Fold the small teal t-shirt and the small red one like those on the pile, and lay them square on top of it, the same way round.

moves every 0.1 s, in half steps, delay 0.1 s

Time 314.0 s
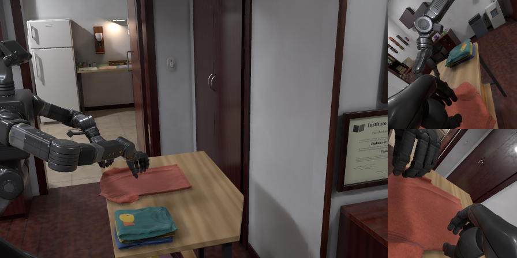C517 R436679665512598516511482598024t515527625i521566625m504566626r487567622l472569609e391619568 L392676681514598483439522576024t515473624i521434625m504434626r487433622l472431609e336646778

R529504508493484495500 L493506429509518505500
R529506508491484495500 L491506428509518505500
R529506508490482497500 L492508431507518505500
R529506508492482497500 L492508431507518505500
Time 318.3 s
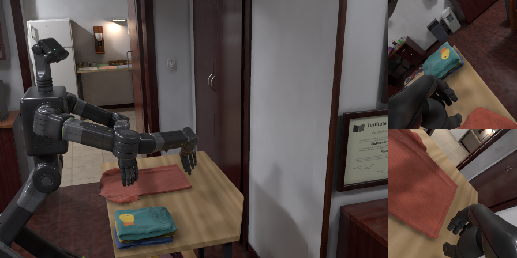C517 R490684680517599504476500597024t515527625i521566625m504566626r487567622l472569609e434623604 L422682650500600500473500596024t515473624i521434625m504434626r487433622l472431609e400645749

R495524509500498502500 L494528503
R494534513 L494538503
R496530514500498502500 L494536503
R495530511 L492534501
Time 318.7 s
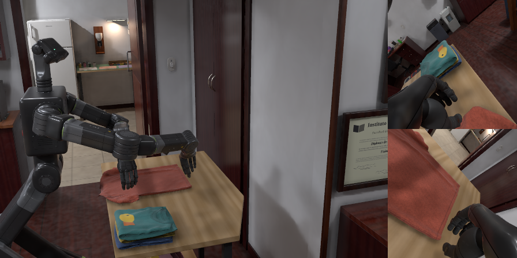C517 R489689682515599504475500597024t515527625i521566625m504566626r487567622l472569609e434627608 L422688651500600500473500596024t515473624i521434625m504434626r487433622l472431609e398648750

R495530509498498502500 L492534501
R495530509 L492534503
R493532511500496502500 L494534503
R495532509 L494534503
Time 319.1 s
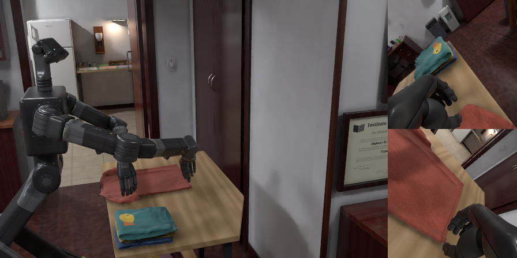C517 R489696683514599504474500597024t515527625i521566625m504566626r487567622l472569609e434631612 L420696651500600500473500596024t515473624i521434625m504434626r487433622l472431609e395652750

R497532508 L492536501
R497534506 L494536501
R498532504 L496532502
R496520502 L498518502
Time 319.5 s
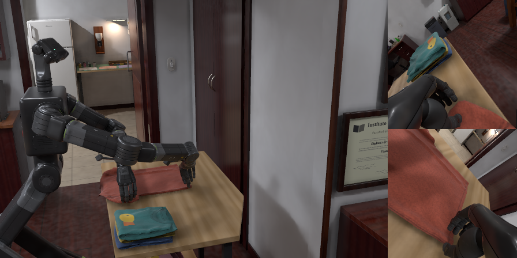C517 R488704685513599504473500596024t515527625i521566625m504566626r487567622l472569609e433635616 L419704651500600500473500596024t515473624i521434625m504434626r487433622l472431609e393655749

hold
Lt501500500
hold
hold
Rt500506500i500497501m500494500r500494500l500495500 Lt500496501i500505500m500506500r500505500l500506500
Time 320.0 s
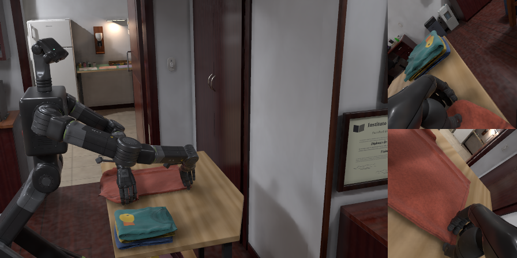C517 R488705685513599505473499596023t515527625i521565625m504566626r487567622l472569609e433635616 L420705651500600500473500596024t515473624i521434625m504434626r487433622l472431609e393655749

R498500502 L498504504
R498502502i500496501m500494500r500494499l500495500 L495504505t500495500i500505500m500506500r500505500l501506500
R498502502t500505500i500494500m500494500r500494499l500495500 Lt500493500i500505500m500506500r500505500l501506500
Rt500505500i500493500m500494500r500494500l500495500 L498506504t501493500i500505500m500506500r500505500l500506500
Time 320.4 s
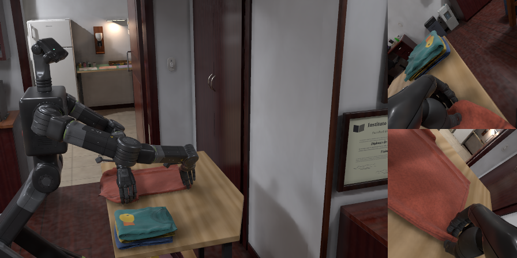C517 R488705686513599505473499596011t515534625i521561626m504559626r487560621l472562609e433635617 L419705651500600500473500596014t514469625i521440626m504441626r487439622l473439609e393655750

R498502500t500505500i500493500m500494500l500495500 L498506504i500506500m500506500r500506500l500506500
R498502500t500505499i500493499m500494499r500495500l500495500 L497506506t501499499i500506499m500506499r500506500l500506500
R498504500t500506500i500492499m500494500r500494500l500495500 Li500506500m500506500r500506500l500506500
R498502500i500493499m500494500r500494500l501495500 L498506504i500505500m500506500r500506500l500506500
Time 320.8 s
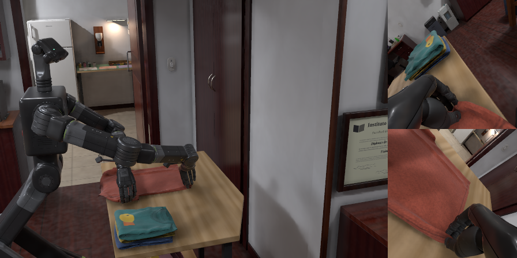C517 R488705686513599505473499596000t515538625i521553626m504552626r487553622l472556609e433635617 L419705652500600500473500596004t515467624i521447626m504449626r487447622l472447610e393655750

R498502500t500506500i500493499m500494500r500494500l501495500 L498504504i500505499m500505500r500506500
R498502502i500496499m500498499l500495500 L497504506t501493498i500505498m500503498
Rt502521492i499488495m500494496l500496500 Lt503478492i499512495m501506496
R498502502t504536483i498481492m501490494 L495504505t505465484i498518491m501509494
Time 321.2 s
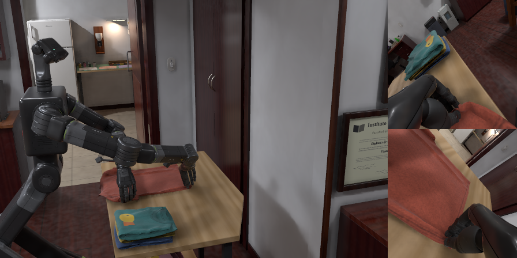C517 R488705686513599504473499596000t514539626i521551626m504550627r487547622l472550609e433635617 L419705652500600500473500596000t515465624i522450625m504452625r487452622l472451610e392655751

Rt506544474i497475487m501486492e502494502 L495502505t505462480i497521489m501510494
R496502502t506543475 Li497522489m502510494
Lt505463480m502511494
Lt505463480
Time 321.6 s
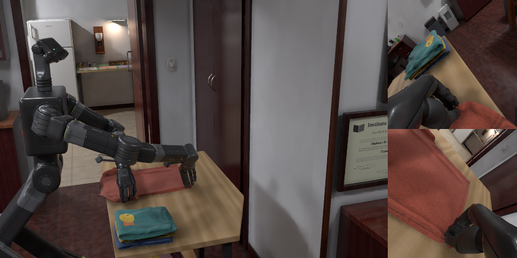C517 R488705687513599504473499596000t514542625i522550625m504550626r487547622l472549609e433634617 L419705653500600500473500596000t515463623i521449626m503453625r487452622l472451610e392655751

Li497524488
Lt506462480i497525488
R498502498498500500500 L498502504
R496498500496500500500 L497490508496500500500
R496490503492500497500 L494476513492500499500i496525487
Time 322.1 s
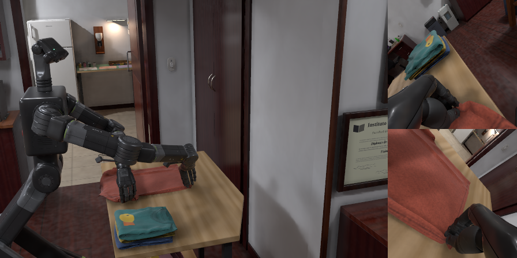C517 R488705687513599504473500596000t514542625i522550625m504550626r487547622l472549609e434634617 L419705653500600500473500596000t515462624i522449626m503453625r487452622l472451610e392655752

R495484507490500497500 L494466519488500497500t506461479
R495480511490500497500 L491460523488500497500
R494480513490500497500 L491462527488500497500
R494482515492500497500 L490464529490500499500
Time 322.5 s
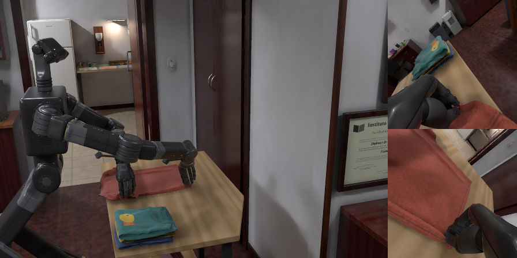C517 R487702688516599498473507596000t514543624i522550625m504550626r487547622l472549609e435631618 L418698656503600492473508596000t515461624i523448626m503453625r487453622l472451610e390655760

R494482515492500497500 L490468533490500499500
R494484517490500497500 L490468535490500497500
R494484517490500497500 L487472539488500497500
R494486519491500495500 L487476543488500497500
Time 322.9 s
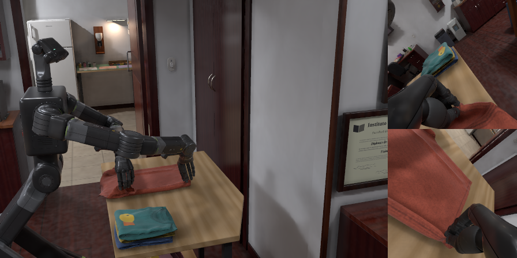C517 R486699691518598491473513595000t514543624i522550625m504550626r487547622l472549609e436627621 L416692663505599485473516595000t515461624i523448626m503453625r487453622l472451610e385653769

R492488519493500495500 L486480545490500497500
R491490521492498497500 L485484544490500499500e471484555
R494490519492500497500 L486488545490500499500
R494492519490500497500 L486492547490500497500
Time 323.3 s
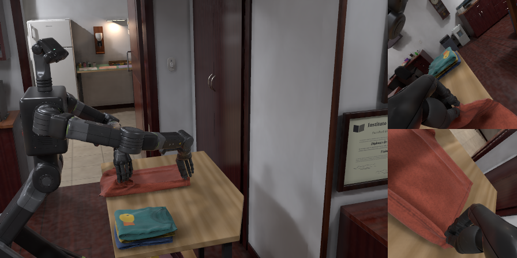C517 R485697695520597486473520594000t514543624i522550626m504550626r487547622l472549609e437625624 L413688672507597477473524593000t515461624i523448626m503453625r487453622l472451610e379651781

R491494521490500497500 L484496546488500497500
R491496521490500497500t507539477 L486500547488500497500
R491498521492500497500 L488504545490500499500
R494500517492500497500 L487508541490500499500
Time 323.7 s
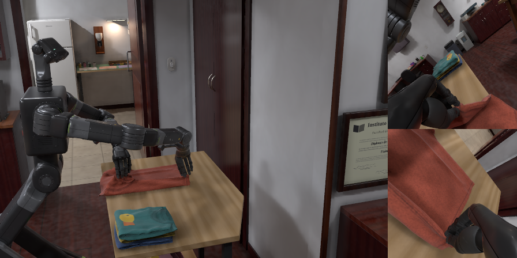C517 R484697699522595479474527593000t514543624i522550626m504550626r487547622l472549609e437624630 L411687682509595470474532591000t515461624i523448626m503453625r487453622l472451610e369648790

R494502515492500497500 L487514539488500497500
R494504515490500497500 L487518539488502497500
R494506515491498495500e498492530 L488520535490502497500
R494506513493500495500 L490522531490500499500m502512493
